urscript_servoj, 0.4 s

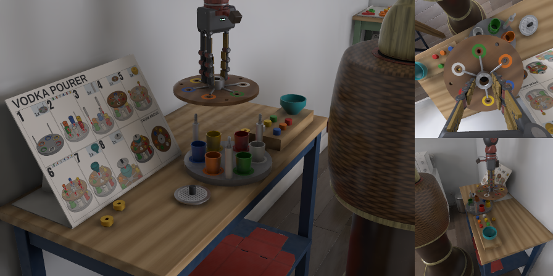R joints 8 13 40 98 -1 28 23, 521 -66 1036, 0 -1 -100, 51 86 0, 41. Torso joints 414. Camera 37 1176 1448, 35 -84 -41, -93 -38 -1
servoj([0.1337, 0.2341, 0.7057, 1.7115, -0.0088, 0.4807, 0.4091])
rq_move(175)
set_torso([0.414])

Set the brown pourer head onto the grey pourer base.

servoj([-0.0202, 0.1375, 0.7625, 1.8499, 0.0061, 0.3938, 0.7266])
rq_move(194)
